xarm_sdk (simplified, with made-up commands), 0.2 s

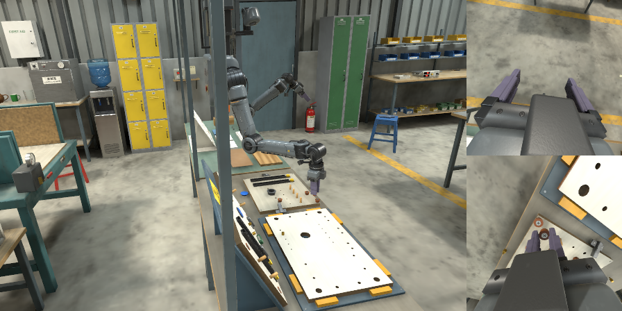R 365 -587 78, 2 0 -100, -71 -71 -1, 21. L 640 277 355, 69 7 -72, 2 -100 -7, 94. Base. Camera -220 -1851 821, 14 92 -37, 99 -16 -4
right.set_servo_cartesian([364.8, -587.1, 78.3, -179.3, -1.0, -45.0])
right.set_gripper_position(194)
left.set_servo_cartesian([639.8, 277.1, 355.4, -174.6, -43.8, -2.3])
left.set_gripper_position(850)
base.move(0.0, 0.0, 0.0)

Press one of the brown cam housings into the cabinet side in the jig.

right.set_servo_cartesian([359.5, -635.2, 77.3, -179.7, -0.7, -37.5])
right.set_gripper_position(0)
left.set_servo_cartesian([639.6, 277.0, 355.2, -174.6, -43.7, -2.3])
base.move(0.0, 0.1, 0.0)
